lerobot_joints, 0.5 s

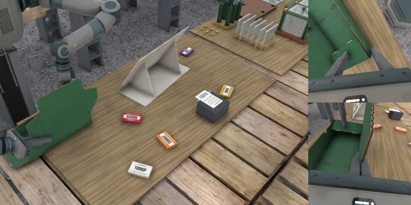R joints 51 35 -50 73 -68 70 -74, 682 -120 67, -1 87 -49, 100 1 0, 3. L joints 84 33 -98 120 67 -73 153, 553 75 71, 23 -16 -96, -86 43 -28, 79. Torso joints 757. Base. Camera 1599 -425 1083, -51 53 -68, 71 71 2
{"right_j1.pos": 50.6, "right_j2.pos": 34.9, "right_j3.pos": -49.6, "right_j4.pos": 72.9, "right_j5.pos": -67.7, "right_j6.pos": 70.4, "right_j7.pos": -74.1, "right_grip.pos": 2, "left_j1.pos": 84.0, "left_j2.pos": 33.3, "left_j3.pos": -97.6, "left_j4.pos": 119.6, "left_j5.pos": 66.8, "left_j6.pos": -73.4, "left_j7.pos": 153.2, "left_grip.pos": 62, "t1.pos": 756.9, "forward.pos": 0.0, "left.pos": 0.0, "turn_left.pos": 0.0}

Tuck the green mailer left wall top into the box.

{"right_j1.pos": 50.5, "right_j2.pos": 34.5, "right_j3.pos": -49.8, "right_j4.pos": 72.2, "right_j5.pos": -67.8, "right_j6.pos": 70.7, "right_j7.pos": -74.5, "right_grip.pos": 0, "left_j1.pos": 86.2, "left_j2.pos": 31.3, "left_j3.pos": -100.0, "left_j4.pos": 108.4, "left_j5.pos": 80.4, "left_j6.pos": -74.7, "left_j7.pos": 113.8, "left_grip.pos": 74, "t1.pos": 755.9, "forward.pos": 0.1, "left.pos": 0.0, "turn_left.pos": 0.0}
